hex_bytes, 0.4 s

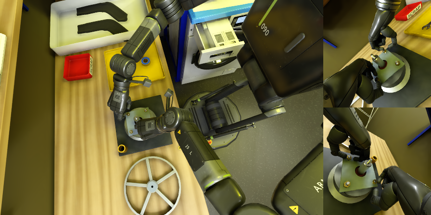R -195 637 191, -3 100 -7, -38 -8 -92, 8, tips 18 31 107, 18 64 108, 6 43 74, -10 41 66, -21 39 59. L -94 639 115, -8 100 -1, 99 8 8, 8, tips 18 -31 106, 18 -63 108, 7 -43 75, -10 -40 67, -21 -39 60. Base. Camera 710, -5 95 31, 100 6 0

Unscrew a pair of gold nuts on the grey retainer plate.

8178948057FF801800EBC8008008008097EF7FF8008008008008008008008008007FC8107F77FF7FF800ED38008008008008008008008008008008008008008008008067FE800
